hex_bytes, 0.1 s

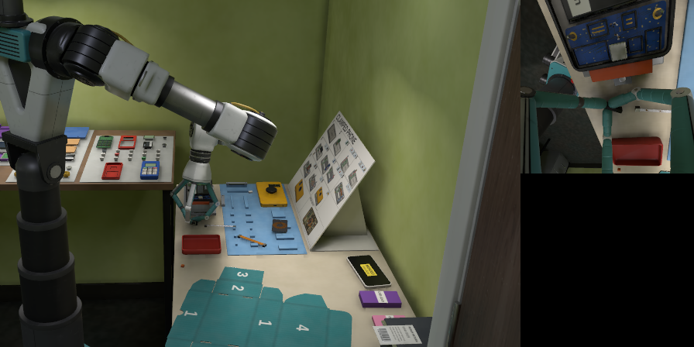R -167 891 1652, -12 97 -20, 81 -2 -59, 5, tips 0 -8 167, 8 4 166, -9 5 167. Base. Camera 1677, 2 39 92, 100 -4 0

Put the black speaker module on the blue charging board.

800800800800800800FD6800800800800800800800800800800800800
